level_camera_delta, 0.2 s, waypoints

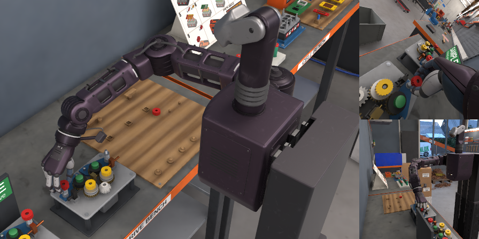R -269 991 848, 0 100 0, -51 0 -86, 24, tips 13 21 104, 20 57 106, 5 58 105, -8 34 55, -18 33 50. Base. Camera 1990, 2 67 75, 100 -3 0

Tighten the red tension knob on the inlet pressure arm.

R500500500500500500484t500506499i499495499m500495499r500500500l500500500 B500500500
